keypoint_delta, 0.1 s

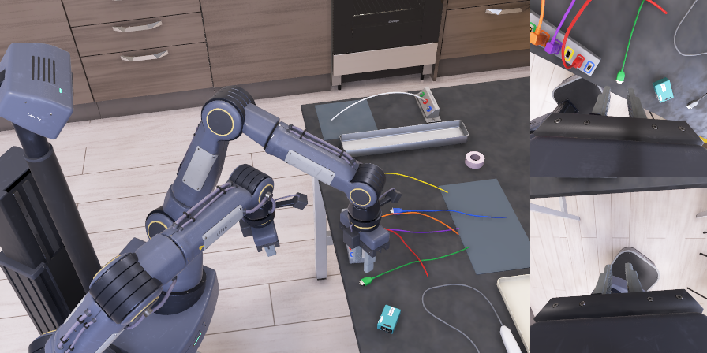R -69 1068 890, 9 98 16, 19 14 -97, 22. L 135 1130 882, 0 100 -7, 55 -6 -84, 29. Camera 1204, -5 69 72, 100 7 0

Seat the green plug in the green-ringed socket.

R491496482483500503484502503 L499527485498502511507497517
